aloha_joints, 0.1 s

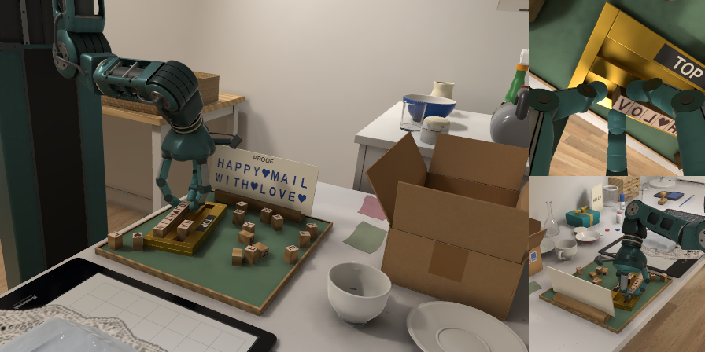R joints -3 -7 100 37 -108 73, 308 74 43, 1 -1 -100, 45 -89 2, 22, tips 0 -19 152, 17 10 152, -17 10 152. Torso joints 753. Base. Camera 923 -443 399, -60 72 -35, 75 65 8
[-0.054, -0.114, 1.745, 0.650, -1.877, 1.278, 0.15, 0.000, -0.019, 0.152, 0.017, 0.010, 0.152, -0.017, 0.010, 0.152, 0.753, 0.000, 0.000, 0.000]

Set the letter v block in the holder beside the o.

[-0.053, -0.116, 1.747, 0.651, -1.873, 1.283, 0.19, 0.000, -0.022, 0.153, 0.019, 0.011, 0.152, -0.020, 0.011, 0.152, 0.753, 0.000, 0.000, 0.000]
